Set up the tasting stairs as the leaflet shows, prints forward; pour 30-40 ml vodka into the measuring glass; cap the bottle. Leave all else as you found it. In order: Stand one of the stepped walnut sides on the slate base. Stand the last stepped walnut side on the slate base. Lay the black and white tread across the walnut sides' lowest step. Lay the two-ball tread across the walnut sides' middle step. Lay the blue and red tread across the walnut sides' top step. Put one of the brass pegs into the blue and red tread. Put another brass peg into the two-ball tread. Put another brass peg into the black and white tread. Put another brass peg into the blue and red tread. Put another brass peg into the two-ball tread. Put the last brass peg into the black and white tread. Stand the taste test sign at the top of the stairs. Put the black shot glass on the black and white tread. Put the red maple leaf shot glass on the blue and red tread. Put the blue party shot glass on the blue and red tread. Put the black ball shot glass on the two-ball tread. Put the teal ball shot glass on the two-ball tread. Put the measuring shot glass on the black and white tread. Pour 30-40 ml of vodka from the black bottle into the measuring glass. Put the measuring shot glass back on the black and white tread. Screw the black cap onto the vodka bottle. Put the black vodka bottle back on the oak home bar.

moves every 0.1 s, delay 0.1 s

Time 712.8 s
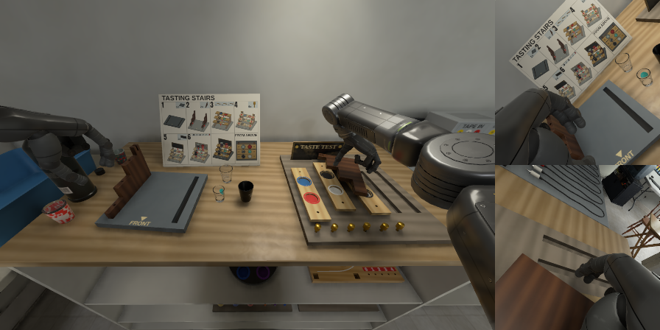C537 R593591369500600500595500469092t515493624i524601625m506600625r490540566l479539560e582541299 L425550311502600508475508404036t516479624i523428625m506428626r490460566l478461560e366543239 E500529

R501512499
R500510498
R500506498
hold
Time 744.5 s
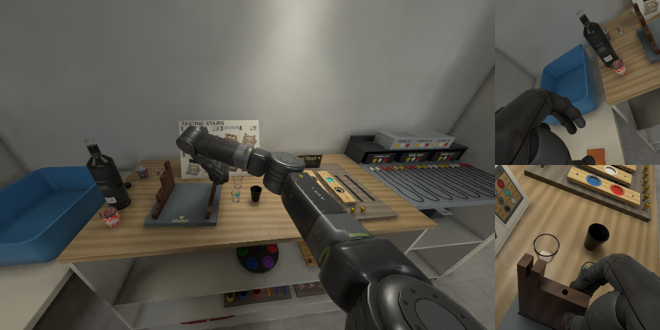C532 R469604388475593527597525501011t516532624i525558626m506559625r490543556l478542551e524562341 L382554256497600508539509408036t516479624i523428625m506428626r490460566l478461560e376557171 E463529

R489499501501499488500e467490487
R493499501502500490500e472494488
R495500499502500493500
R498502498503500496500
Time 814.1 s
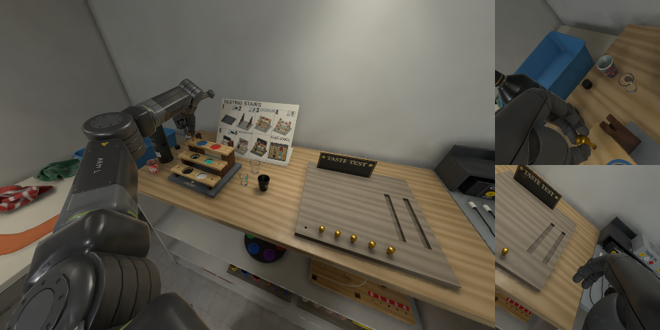C538 R618571259503600508536491593072t515503625i524590626m506590625r490540566l479539559e620550158 L430585426500600500575500433006t515463624i523442625m506443625r490457556l478458551e422544334 E537534

L500501499
hold
hold
hold
L500500499502500500500
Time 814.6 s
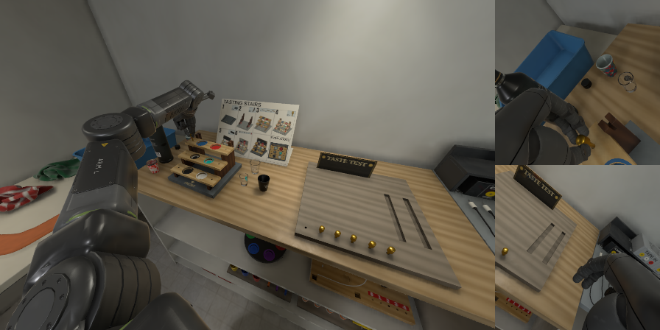C538 R618571259503600508536491593072t515503625i524590626m506590625r490540566l479539559e620550158 L430586426500600500575500433006t515463624i523442625m506443625r490457556l478458551e422544334 E537534

L499501498503500500500
L499502498
hold
L500501499
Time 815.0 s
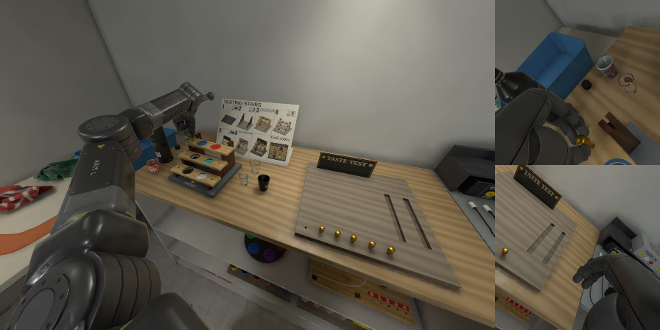C538 R618571259503600508536491593072t515503625i524590626m506590625r490540566l479539559e620550158 L429587425500600502575501433006t515463624i523442625m506443625r490457556l478458551e420545333 E537534

L500502499
L500502499
L500501499
L500501500
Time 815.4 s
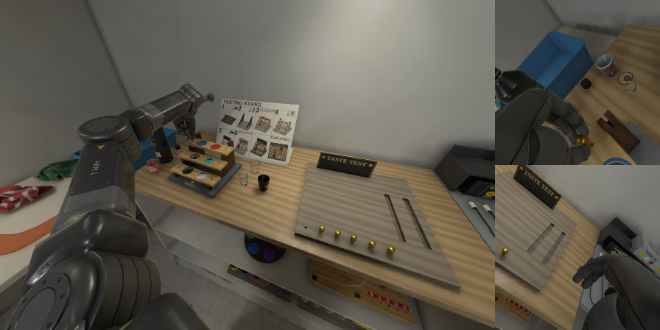C538 R618571259503600508536491593072t515503625i524590626m506590625r490540566l479539559e619550158 L429588425500600502575501433006t515463624i523442625m506443625r490457556l478458551e420545333 E537534

L500501500
hold
L501499499
hold
hold
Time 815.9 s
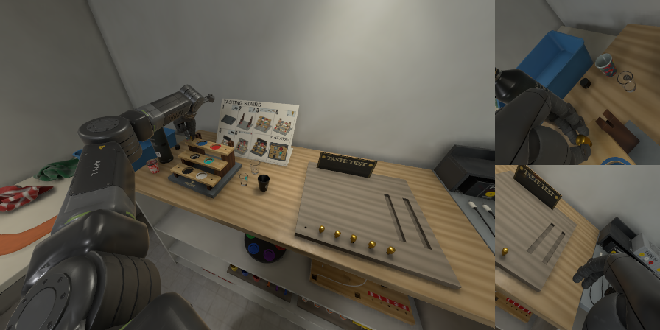C538 R618571259503600508536491593072t515503625i524590626m506590625r490540566l479539559e619550158 L429589425500600502575501433006t515463624i523442625m506443625r490457556l478458551e420546333 E537534

L500502500
L500504500
L500505499
L500504499
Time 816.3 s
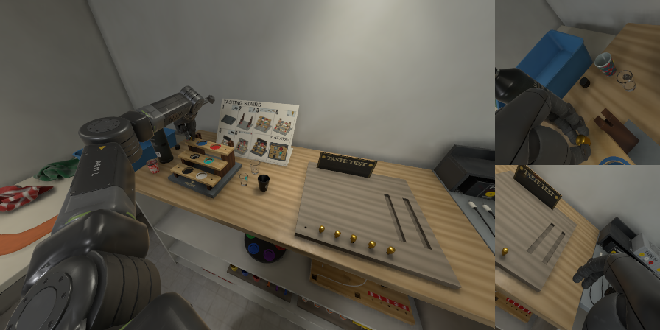C538 R618571259503600508536491593072t515503625i524590626m506590625r490540566l479539559e619550158 L429590425500600502575501433006t515463624i523442625m506443625r490457556l478458551e420546333 E537534

L500503499t501487495
L501502500
hold
hold
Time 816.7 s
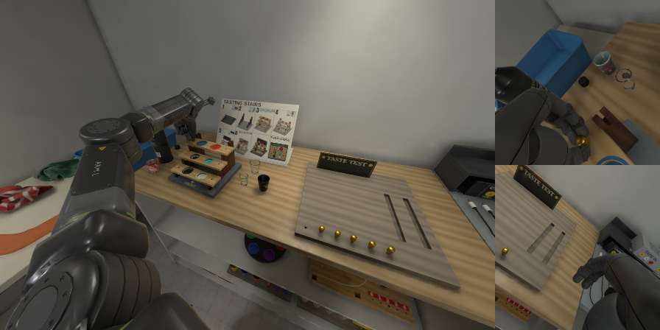C538 R618571259503600508536491593072t515503625i524590626m506590625r490540566l479539559e619550158 L429592425500600503575502433006t515464624i523442625m506444625r490457556l478458551e419547333 E537534

hold
Lt501493498i499505499m500502499
L500500499t500499500i500500501m500500501
Lt500501500i500499500m500499500
Lt500502500i500498499m500498500
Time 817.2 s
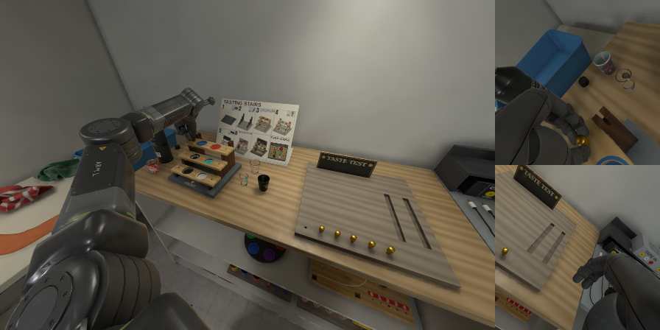C538 R618571259503600508536491593072t515503625i524590626m506590625r490540566l479539559e619550158 L429592425500600503575502433007t515464624i523441626m506443625r490457556l478458551e419547333 E537534

Li500498499m500497499
Lt500503500i500497500m500497500
Lt500509500i500492500m500491500r500502503l501502502
Lt500511500r500501503l501503503
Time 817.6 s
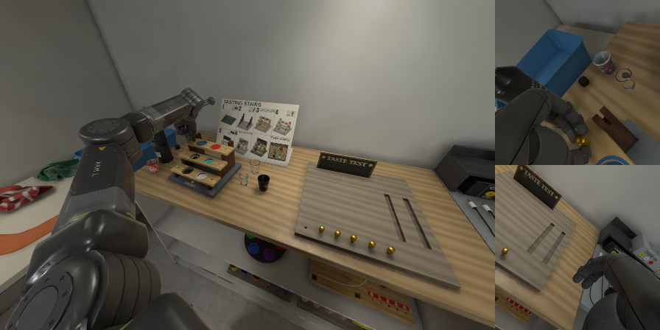C538 R618571259503600508536491593072t515503625i524590626m506590625r490540566l479539559e619550158 L429592425500600502575501433011t515466624i523439625m506440625r490457556l478458551e419547333 E537534

Lt499511500i500496500r500502507l500502505
Lt499509500
L501497500r500500504l500500502
L501494500r500500502l501500502
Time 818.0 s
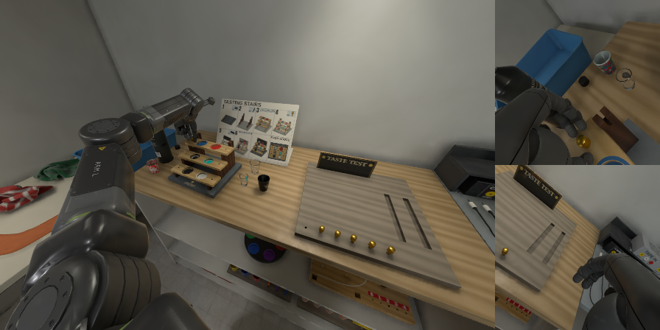C538 R618571259503600508536491593072t515503625i524590626m506590625r490540566l479539559e620550158 L429592425500600502575501433028t515475624i523432625m506433625r490459562l478461556e419547333 E537534

L501487500t500496500i500501500m500501500r500501503l501500503
L500479499t501489499i500503499m500504499r500501500l501500501e502490499
L509476492500502500500t500496500i501500500m501500500r500501502l500500502
L524480479500504501500t501498500i500501500m500501500r500500501
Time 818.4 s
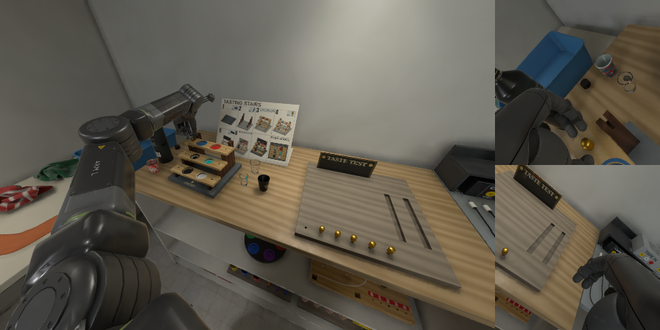C538 R618571259503600508536491593072t515503625i524590626m506590625r490540566l479539559e620550158 L429587425500600502575501433026t515475624i523434625m506434625r490460565l479461558e420545333 E537534

L537487469500506500500t500502501i500498501m500498501
L541494465500507500500
L543497463499508500500
L543499463499508500500e495499497
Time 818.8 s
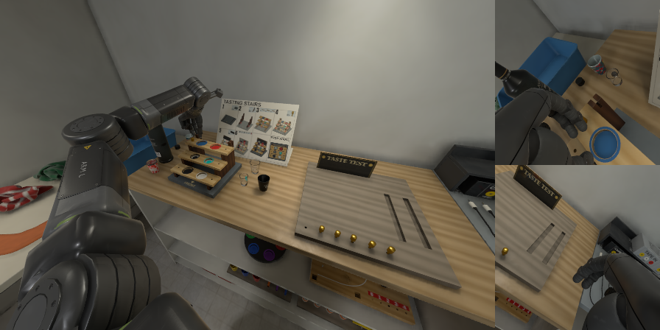C538 R618571259503600508536491593072t515503625i524590626m506590625r490540566l479539559e620550158 L442582415500600503569502428025t515473624i524433626m506433625r490460566l479461559e415544330 E537534

L544499463499507500500e500494499
L545499464499507500500
L544500464499508500500
L544500463499508500500
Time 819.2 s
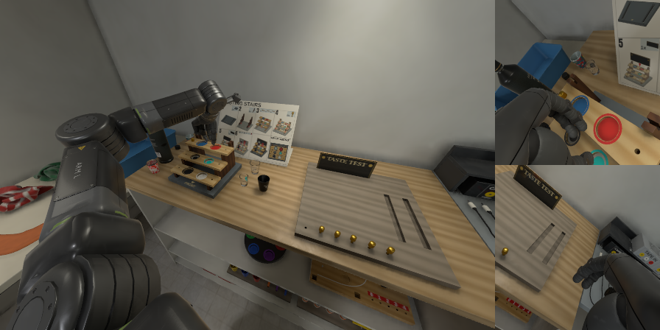C538 R618571259503600508536491593072t515503625i524590626m506590625r490540566l479539559e620550158 L460582400500600503561502421025t515473624i524433626m506433626r490460566l479461559e414543330 E537534

L543500463499508500500
L544500464499508499500e515491506
L544500464499507499500e519489507
L544499464499507500500e523488508
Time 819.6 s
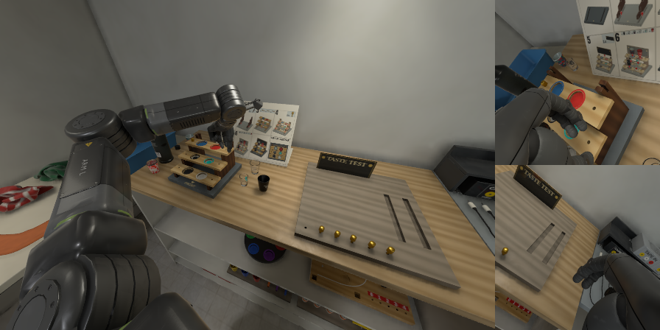C538 R618571259503600508536491593072t515503625i524590626m506590625r490540566l479539559e619550158 L478582385500600502552502414025t515473624i524433626m506433626r490460566l479461559e419541332 E537534

L543499464499508500500e526488508
L543499464499508500500
L543500464499507500500
L542501464499507500500
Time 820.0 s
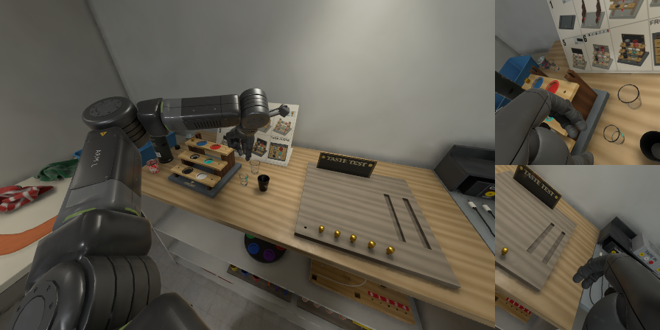C538 R618571259503600508536491593072t515503625i524590626m506590625r490540566l479539559e619550158 L494581372500600502543502410025t515473624i524433626m506433626r490460566l479461559e429536335 E537534

L542502465499507500500e536490506
L542506464499507500500e539488504
L541511465499507500500e541484500
L541516466499506499500e543487499
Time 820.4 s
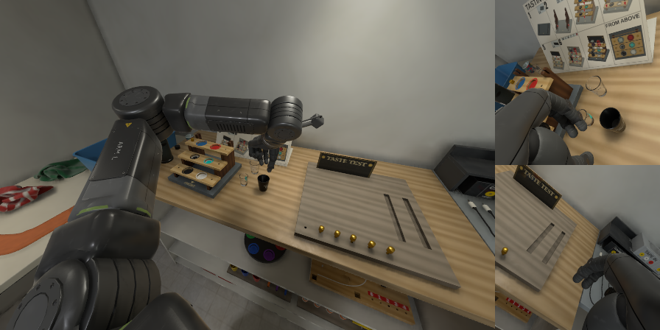C538 R618571259503600508536491593072t515503625i524590626m506590625r490540566l479539559e619550158 L514583356500600501533501406025t515473624i524433626m506433626r490460566l479461559e444531338 E537534

L539519467500506499500e544495499
L537523468499505500500e546503499
L537525468499505500500
L537524469499505499500
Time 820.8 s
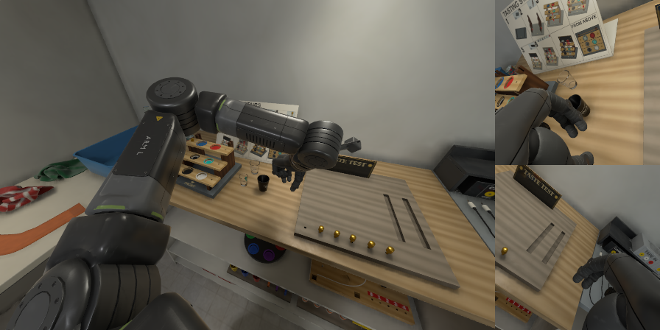C538 R618571259503600508536491593072t515503625i524590626m506590625r490540566l479539559e619550158 L531591342500600501525501403025t515473624i524433626m506433626r490460566l479461559e463529338 E537534

L537524469500505499500
L537525468500505500500e548511489
L532526472500504500500
L524527479500503499500
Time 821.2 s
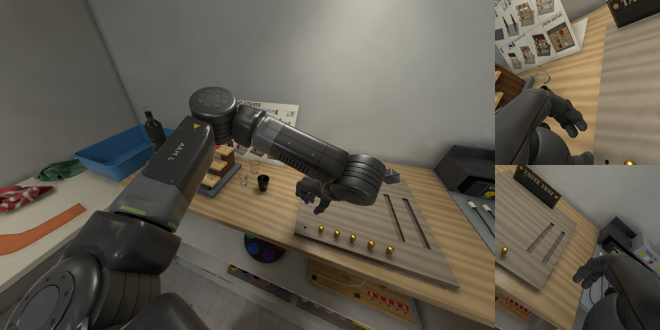C538 R618571259503600508536491593072t515503625i524590626m506590625r490540566l479539559e619550158 L547602329500600500518500402025t515473624i524433626m506433626r490460566l479461559e483533335 E537534

L513521488500502499500
L504510495
hold
hold
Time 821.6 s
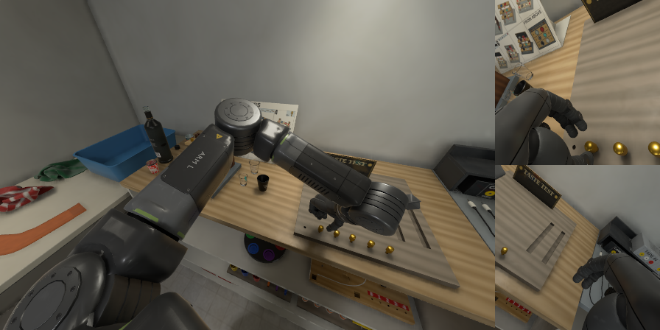C538 R618571259503600508536491593072t515503625i524590626m506590625r490540566l479539559e619550159 L554610323500600500515500401025t515473624i524433626m506433626r490460566l479461559e492538333 E537534

L499499500
hold
hold
L498499501
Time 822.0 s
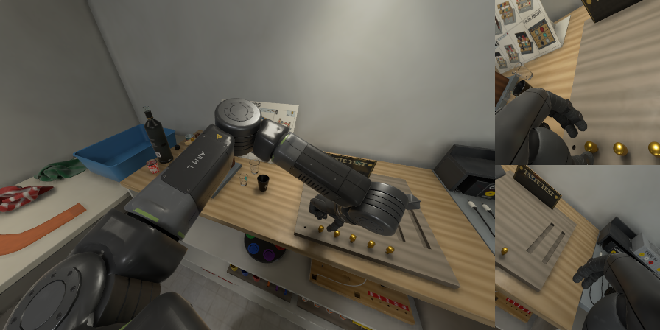C538 R618571259503600508536491593072t515503625i524590626m506590625r490540566l479539559e619550159 L555610323500600500515500401025t515473624i524433626m506433626r490460566l479461559e492538333 E537534

L497499501
hold
hold
hold
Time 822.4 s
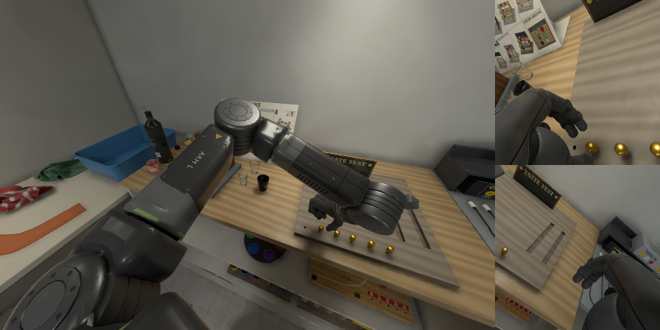C538 R618571259503600508536491593072t515503625i524590626m506590625r490540566l479539559e619550159 L554610323500600500515500401025t515473624i524433626m506433626r490460566l479461559e492538333 E537534

L497509500i500501500
L495517499
L496519499
L498514500
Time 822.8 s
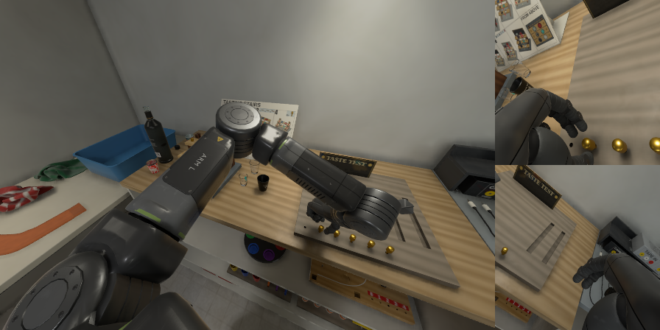C538 R618571259503600508536491593072t515503625i524590626m506590625r490540566l479539559e619550159 L553615323500600500515500401025t515474624i524434626m506433626r490460566l479461559e492540333 E537534

L499507500
L499502500
hold
hold
Lt500497500i500504500m500503500
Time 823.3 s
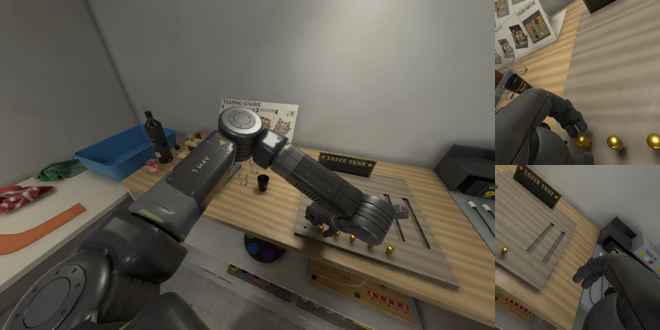C538 R618571259503600508536491593072t515503625i524590626m506590625r490540566l479539559e619550159 L553618323500600500515500401025t515474624i524434626m506433626r490460566l479461559e492543334 E537534

Lt500495500i500506500m500506500
Lt500495500i500506500
Lt500495500i500506500m500506500
Lt500495500i500506500m500506500
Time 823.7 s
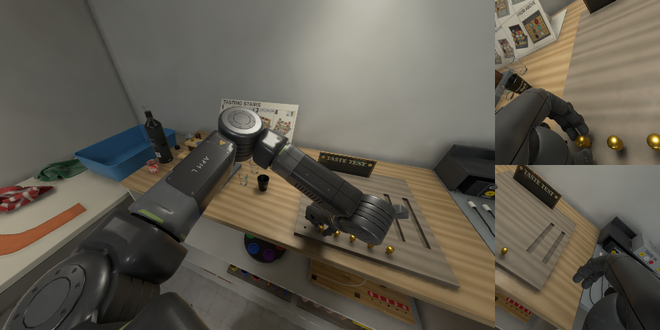C538 R618571259503600508536491593072t515503625i524590626m506590625r490540566l479539559e619550159 L553618323500600500515500401015t515469624i524439626m506439626r490460566l479461559e492543334 E537534

Lt500496500i500506500m500506500
Li500507500m500506500
Lt500496499i499503499m500502499
Lt501490496i499504497m500503497r500500498l500499498
